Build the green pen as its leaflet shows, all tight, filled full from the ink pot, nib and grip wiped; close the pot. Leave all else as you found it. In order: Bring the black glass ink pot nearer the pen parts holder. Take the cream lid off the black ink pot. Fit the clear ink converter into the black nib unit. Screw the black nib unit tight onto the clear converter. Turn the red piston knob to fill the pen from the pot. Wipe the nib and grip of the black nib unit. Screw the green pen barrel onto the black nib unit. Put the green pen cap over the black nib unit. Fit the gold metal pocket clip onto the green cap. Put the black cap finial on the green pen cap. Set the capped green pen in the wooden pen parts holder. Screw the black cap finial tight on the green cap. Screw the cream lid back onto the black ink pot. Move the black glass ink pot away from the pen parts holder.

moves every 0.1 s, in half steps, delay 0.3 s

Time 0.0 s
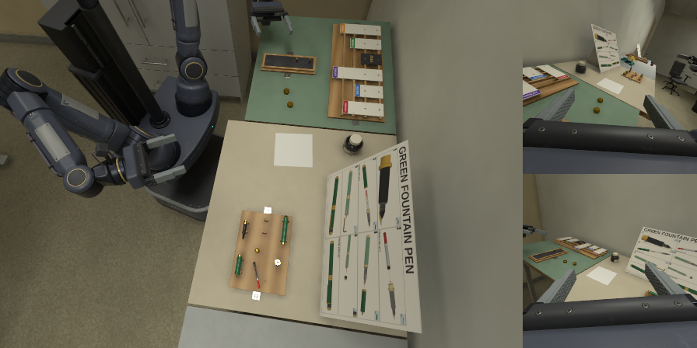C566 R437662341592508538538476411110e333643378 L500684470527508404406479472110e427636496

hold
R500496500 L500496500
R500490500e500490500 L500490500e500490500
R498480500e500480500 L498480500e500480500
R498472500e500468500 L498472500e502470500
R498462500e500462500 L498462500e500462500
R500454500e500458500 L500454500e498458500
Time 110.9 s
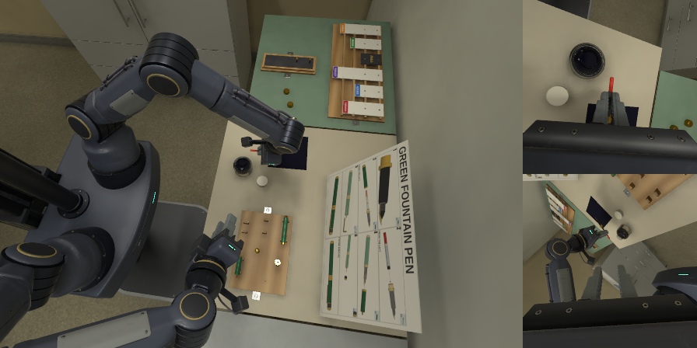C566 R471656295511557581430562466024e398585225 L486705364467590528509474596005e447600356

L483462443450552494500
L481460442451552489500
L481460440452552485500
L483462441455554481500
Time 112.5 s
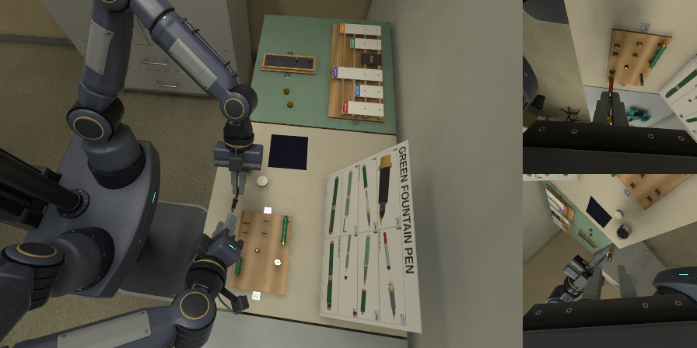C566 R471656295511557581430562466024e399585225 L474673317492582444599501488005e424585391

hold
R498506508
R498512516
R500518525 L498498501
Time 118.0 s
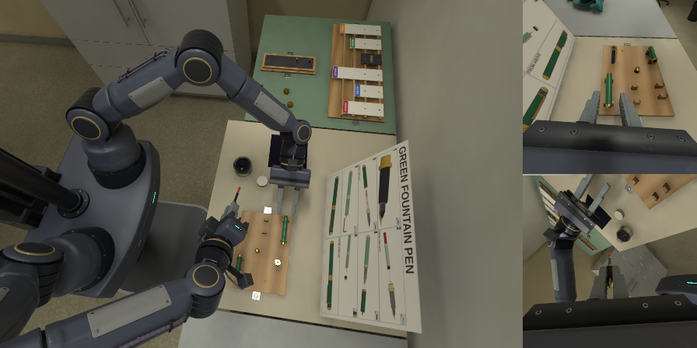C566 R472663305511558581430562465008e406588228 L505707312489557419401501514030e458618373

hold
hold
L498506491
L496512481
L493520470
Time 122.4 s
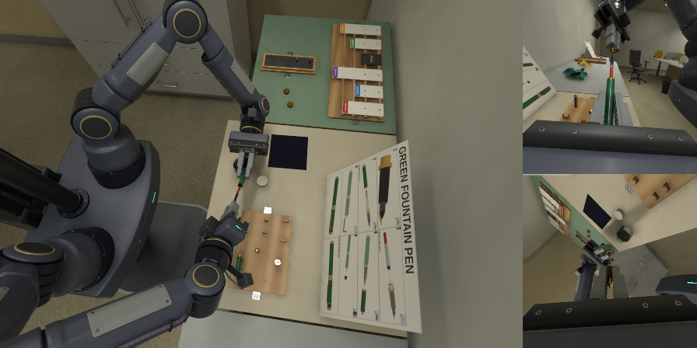C566 R472663305511558581430562465008e407588228 L476681331487500401401500513013e446614403

R500510516
R500516525
R501520529
R502522533
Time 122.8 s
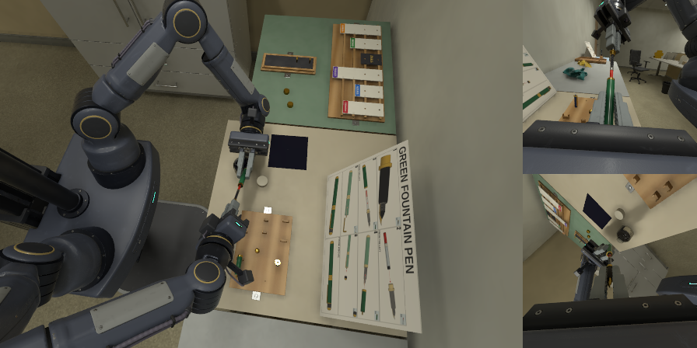C566 R472665307510558581430562465008e408588228 L476681331487500401401500513013e446614403

R503522531
R501520529
R502518527
R501514521
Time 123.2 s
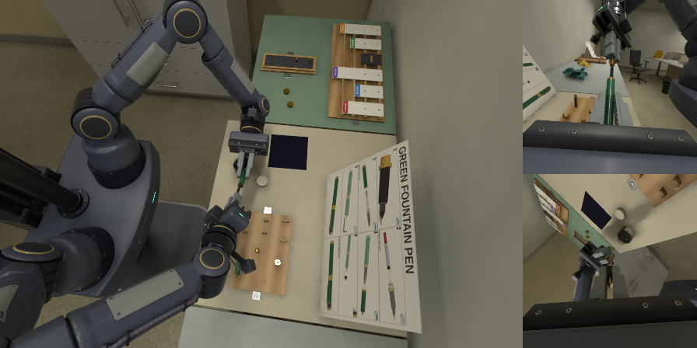C566 R473669314510558581430562465008e412591229 L476681331487500401401500513013e446614403

R501508515
R499502506
R498500501
hold
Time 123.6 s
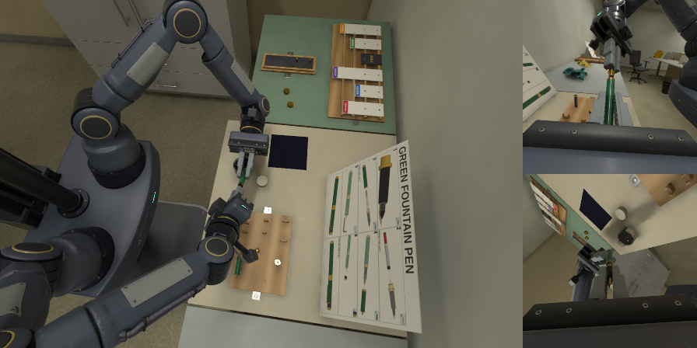C566 R474673319510558581430562465008e417593231 L476681331487500401401500513013e446614403

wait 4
R497498497
hold
hold
hold
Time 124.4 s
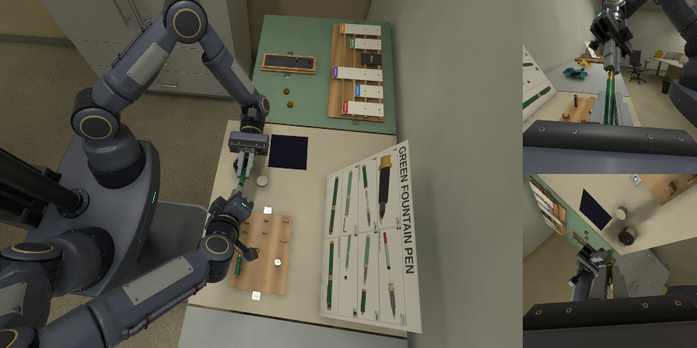C566 R474673319511558581430562465008e418594231 L476681331487500401401500513013e446614403

R500502502
R501504506
R500504508
R499502506
R497504505
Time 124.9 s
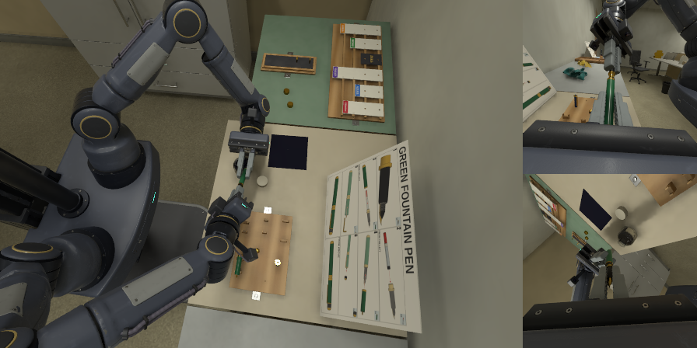C566 R474673319511558581430562465008e418594231 L476681331487500401401500513013e446614403

R499504504
R497502503
R498502501500500500500
hold
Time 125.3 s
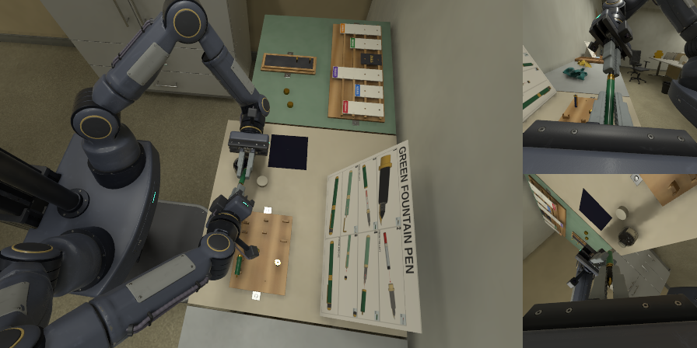C566 R474674321511558581430562465008e419595232 L476681331487500401401500513013e446614403

R498500501
R498500501501504506500
R498500501504526536500
R498502501509548568500e499482533
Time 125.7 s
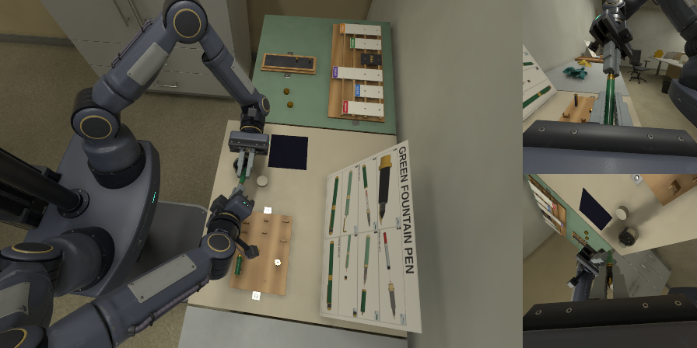C566 R474675321511557581430562465008e420595231 L476681331487500401401500513013e446614403

R495502503511560587500
R497500503512562589500
R498500501512564591500
R498502501511564593500
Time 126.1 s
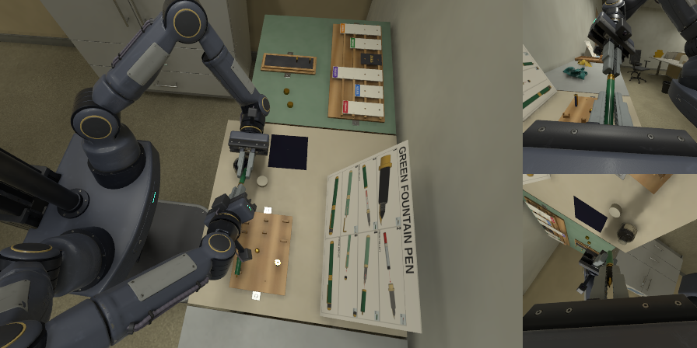C566 R474675321511557581408536487008e419592236 L476681331487501401401500513013e446614403

R496500501510562589500
R495500503510564589500
R495500503512564591500
R498502501511564593500
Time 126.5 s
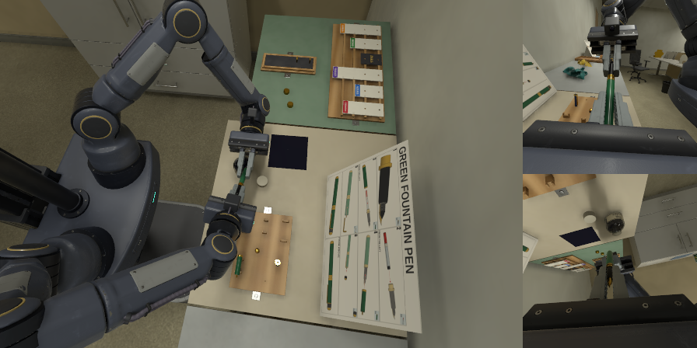C566 R474675321510557582406479526008e418590241 L476681331487500401401500513013e446614403

R498502501512562591500e500490535
R497502503512562589500
R495502503512564591500
R495500503510562591500
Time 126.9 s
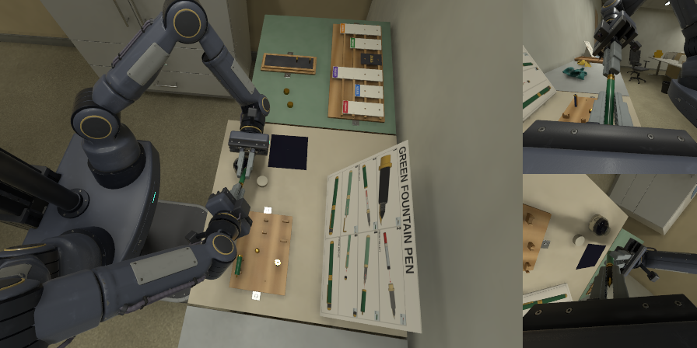C566 R474674321511557581457429556008e417587246 L476681331487500401401500513013e446614403

R498500501512562591500
R497502503512564591500
R497502503512564591500
R495500503512564591500
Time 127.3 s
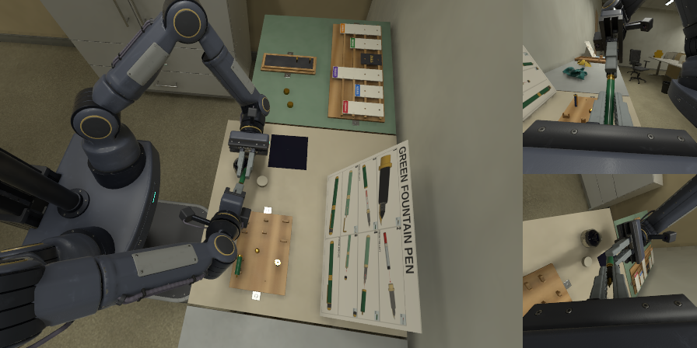C566 R474674321511557581543424548008e417585253 L476681331487500401401500513013e446614403

R498500501511564593500e501496531
R498500501511564593500
R497502503512564589500
R495502503512564591500
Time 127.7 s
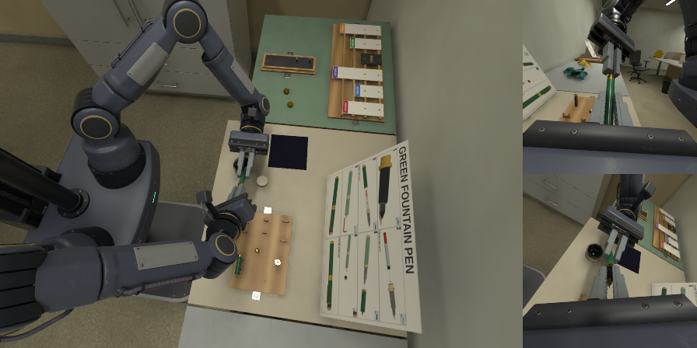C566 R474675321511557581591461515008e416584256 L476681331487500401401500513013e446614403

R498500501512562591500
R498500501512562589500
R497502503512564591500e499500529
R495502503511566593500
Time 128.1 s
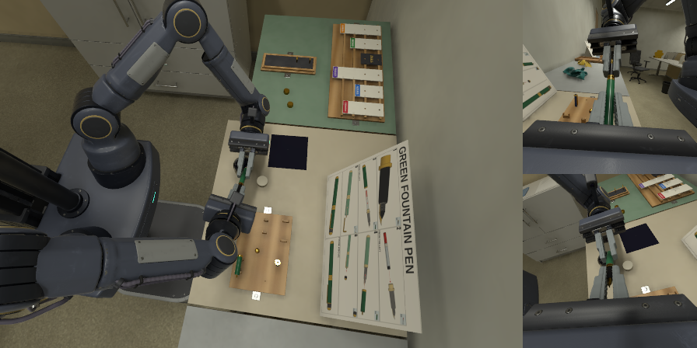C566 R474675321511557581592525470008e416583261 L476681331487500401401500513013e446614403

R498500501511564593500
R498500501512564591500
R498502501512564591500
R496502501511560585500
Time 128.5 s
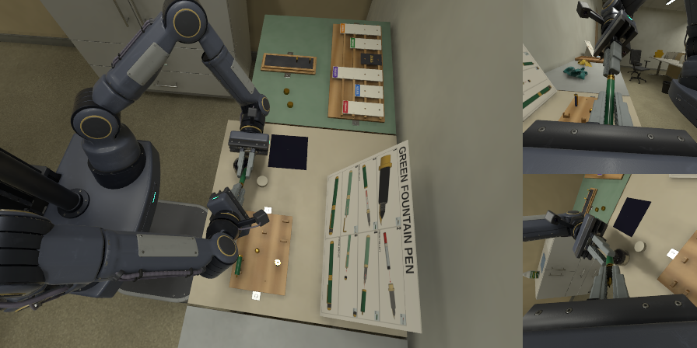C566 R474675321511557581537574443008e415583266 L476681332487500401401500513013e446614403

R498502501508540555500
R498500501503516523500
hold
hold
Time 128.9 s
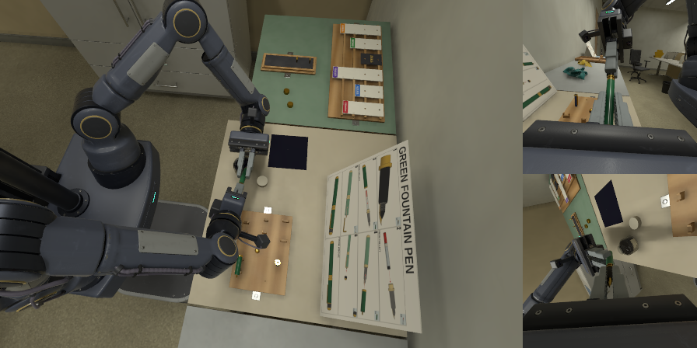C566 R474675321511557581462578450008e415583268 L476681331487500401401500513013e446614403

R498502501500500500510
hold
hold
hold
hold
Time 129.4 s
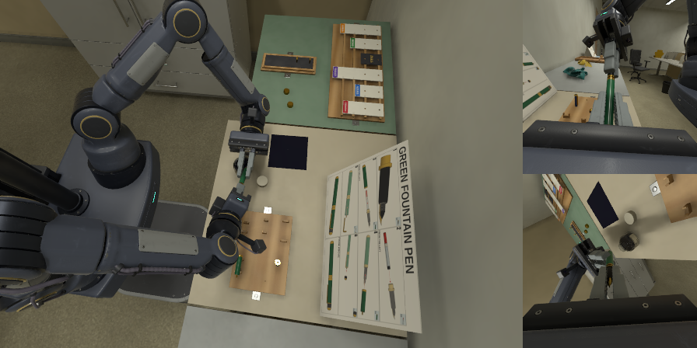C566 R474675321511557581451574455008e415583269 L476681331487500401401500513013e446614403

hold
R496498499497496493500
R496498499495474462500e500500502
R498496500492450430500
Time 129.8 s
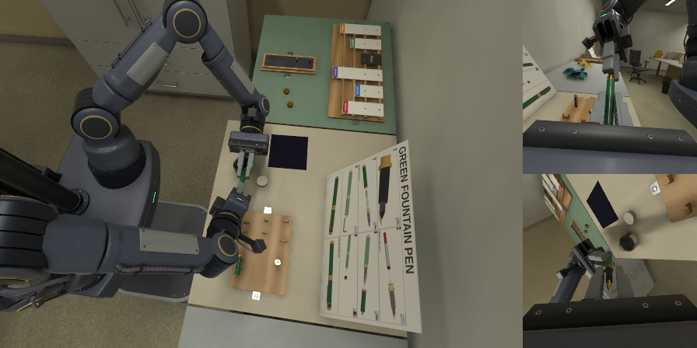C566 R474675322510557581451574454018e416583269 L476681331487500401401500513013e446614403

R499498498489438413500
R499498498488436409500
R497500497488438411500
R496498499488436409500
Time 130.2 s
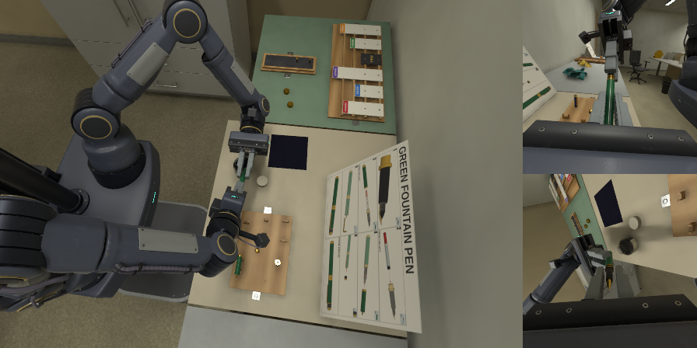C566 R474675322510557581479581445018e415583269 L476681331487500401401500513013e446614403

R498498500488436409500
R498498500488436409500e503502486
R499498498488436409500
R497498497488436409500
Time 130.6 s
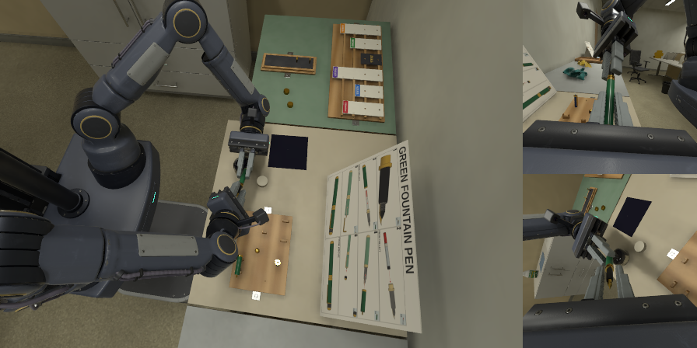C566 R474675322510558581556564447018e416583264 L476681331487500401401500513013e446614403

R499498498488436409500
R498500500488434409500
R498500500488434409500
R499498498488436409500e504504482
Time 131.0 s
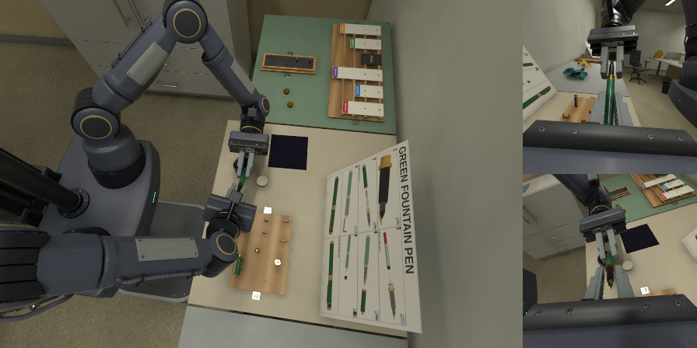C566 R474675322511557581598507482018e416584260 L476681331487500401401500513013e446614403

R499498498488436409500
R496498499488436409500
R498498500488436409500
R496498499488436409500
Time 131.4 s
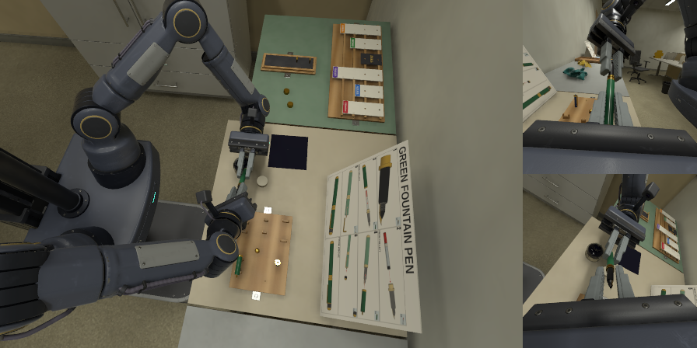C566 R474675322510557581579446528018e417585256 L476681331487500401401500513013e446614403

R498498500488436409500
R499498498488438411500e505508481
R499498498488436409500
R496500499489440415500
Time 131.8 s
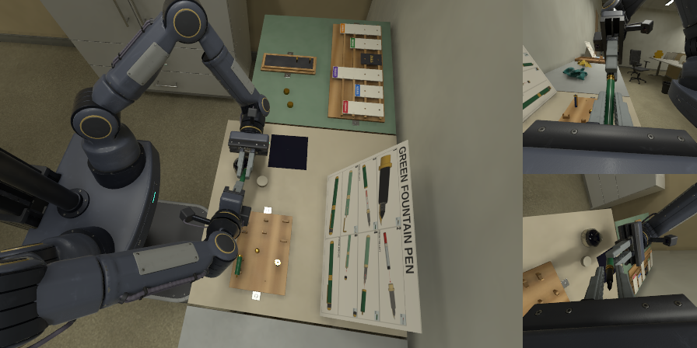C566 R474675322510557581510418557018e417586251 L476681331487500401401500513013e446614403

R498500500492462445500
hold
hold
R498498500500500500488
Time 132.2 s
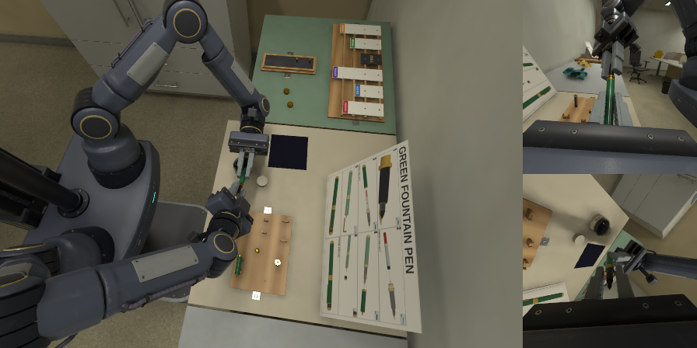C566 R474675322511557581437440550018e418588246 L476681331487500401401500513013e446614403

hold
hold
hold
hold
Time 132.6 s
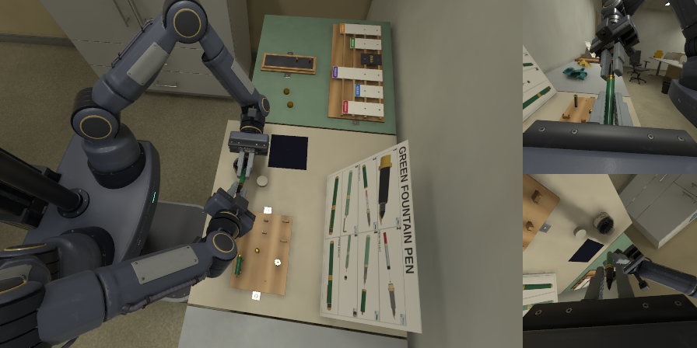C566 R474675322511557581429447547018e418588245 L476681331487500401401500513013e446614403

hold
R496498499501504506497
R496500499506526536497
R496500499510548570497
R498498500511560587497
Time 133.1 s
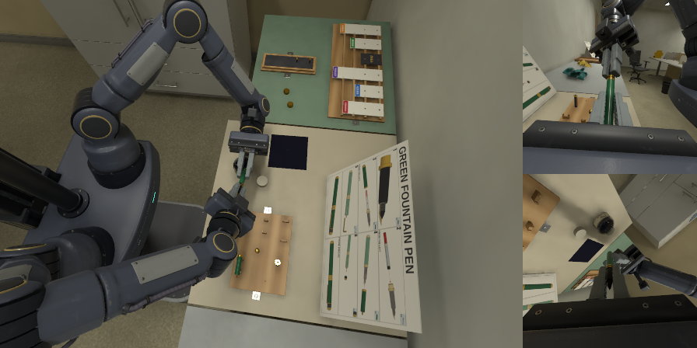C566 R474675322511558581430446547009e418588245 L476681331487500401401500513013e446614403

R498498500512562589497
R496498499512564589497e497492530
R496500499512564591497
R498498500512562589497
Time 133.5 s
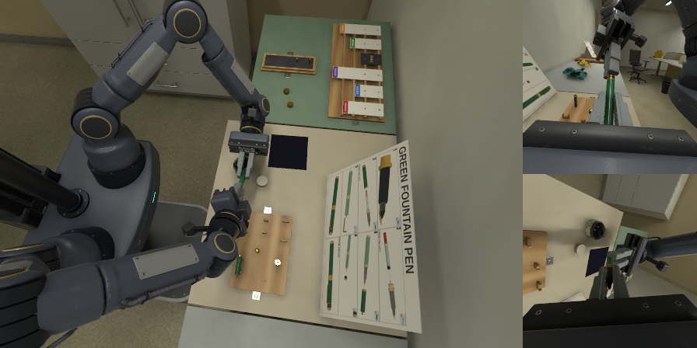C566 R474675322510558581482421559009e418587248 L476681331487500401401500513013e446613403

R498500500512562589497
R498500500512564591497
R496498499512564589497
R496498499512564591497
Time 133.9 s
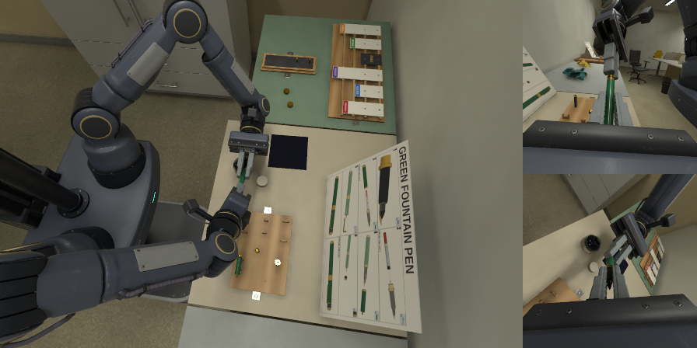C566 R474675322511557581558430541009e417585254 L476681331487500401401500513013e446614403

R497500497512564591500e499498529
R498500500512564591500
R498500500512562589500
R498498500512564591500
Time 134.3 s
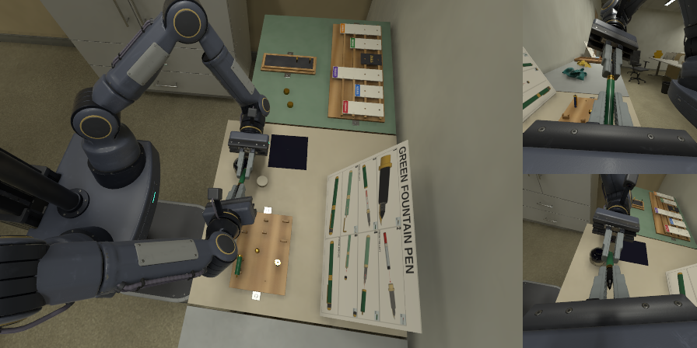C566 R474675322511557581599484499009e416584258 L475681331486500401401500514013e446614403

R496498499511564593497
R496498499512562589500
R496500499512564591500
R496500499512562589500e500500525
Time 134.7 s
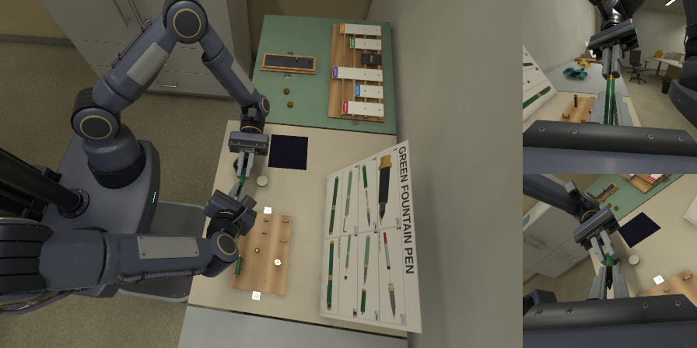C566 R474675322511557581571553454009e416583264 L475681331487500401401500513013e446614403

R496498499512564591500
R498498500512562591497
R498498500511558585497
R499500498506538553497
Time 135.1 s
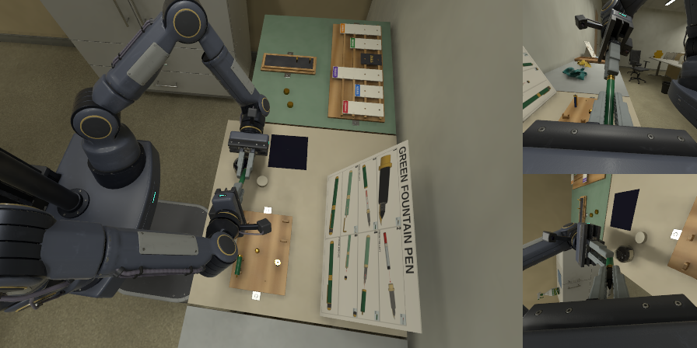C566 R474675322511557581509581442009e416583267 L475681331486500401401500514013e446614403

R496498499503516521497
R497498497501502504500
R497498497500498500497
hold
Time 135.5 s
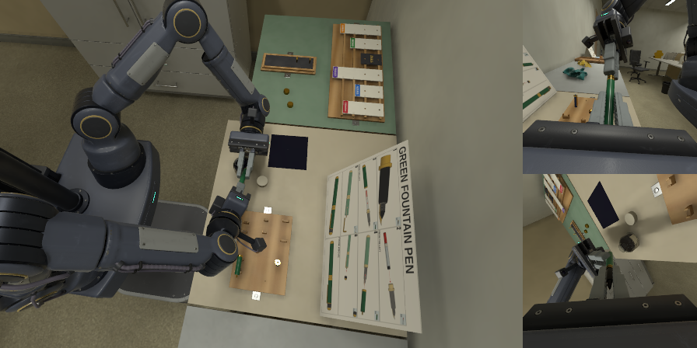C566 R474675322511557581451574454009e415583270 L475681331487500401401500513013e446614403

R496498499500500500510
R496498499500500500509
hold
hold
